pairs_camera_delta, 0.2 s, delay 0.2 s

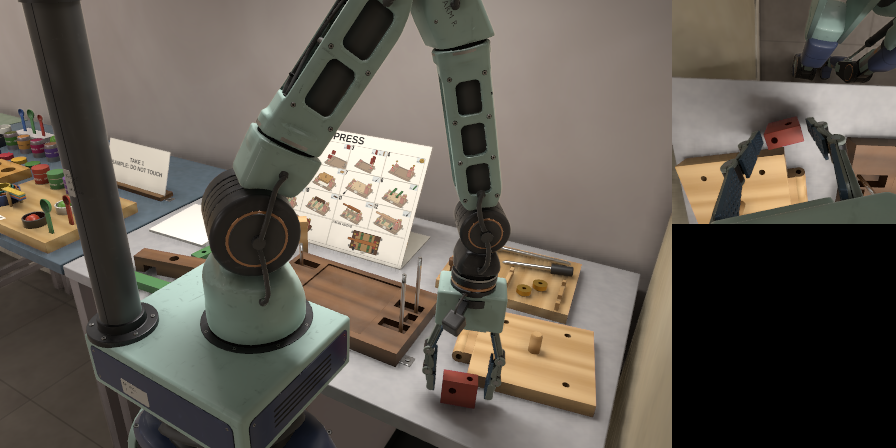R 196 248 853, 0 89 45, -97 -11 22, 76. Base. Camera 1500, 0 -89 -45

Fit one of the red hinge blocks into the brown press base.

position x=+0 y=+0 z=+0 rotation rx=+0.2 ry=-0.1 rz=+0.2 grip=-40
